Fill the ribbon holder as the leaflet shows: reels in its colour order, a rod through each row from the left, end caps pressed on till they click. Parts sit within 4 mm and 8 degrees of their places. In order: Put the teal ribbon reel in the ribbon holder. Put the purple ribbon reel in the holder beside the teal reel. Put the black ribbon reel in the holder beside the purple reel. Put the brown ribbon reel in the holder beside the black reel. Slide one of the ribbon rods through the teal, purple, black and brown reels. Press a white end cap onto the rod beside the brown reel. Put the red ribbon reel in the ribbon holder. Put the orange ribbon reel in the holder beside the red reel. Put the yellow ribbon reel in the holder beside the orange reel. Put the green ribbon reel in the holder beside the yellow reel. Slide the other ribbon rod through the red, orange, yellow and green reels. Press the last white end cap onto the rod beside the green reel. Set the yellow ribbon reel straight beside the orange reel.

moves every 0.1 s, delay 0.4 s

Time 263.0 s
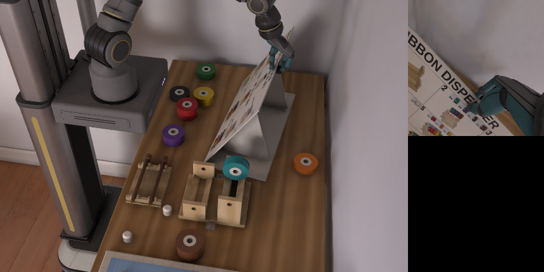C545 R550702519476597509591526468000t513533604i518544606m504544605e465634548

R478485508497499491500e461486501
R486477507497498494500e470490499
R496470508499496497500e481493497
R507475517500490499500
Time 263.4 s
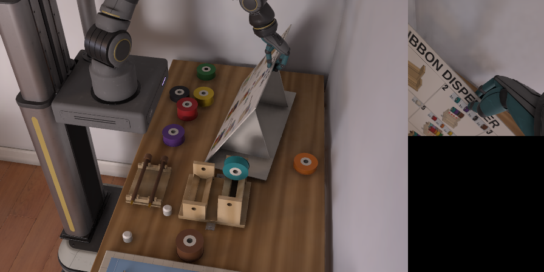C545 R547700521481598507592520467000t513535604i518544605m504545605e460631548

R513487527500484500500
R517496535500479500500
R518499536500478500500
R517499536500478500500
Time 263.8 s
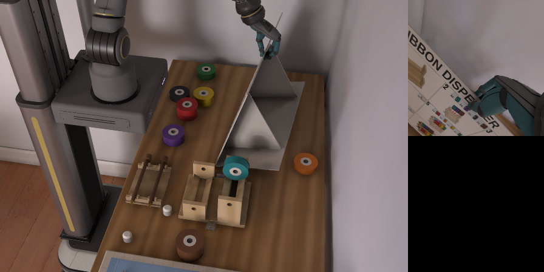C545 R542692524489599504595512470000t513535604i518544605m504544605e448627547

R516499534500479500500
R514499529501483500500
R511499522501487500500
R506499512501492500500
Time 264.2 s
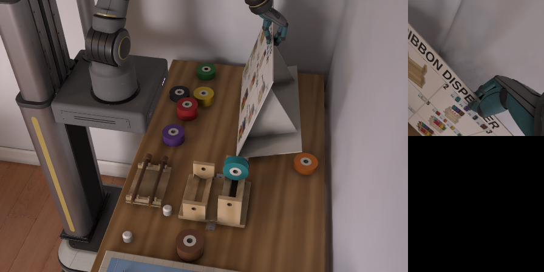C545 R548691537488599501599512495000t513535604i518544605m504544605e451627546

hold
hold
hold
R500509498
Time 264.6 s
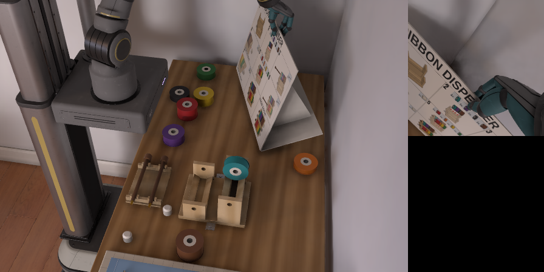C545 R553691547487599498598513516000t513535604i518544605m504544605e456629546

R501518498500499500500
R505522499499499502500
R510519500499499503500
R514516502498499506500
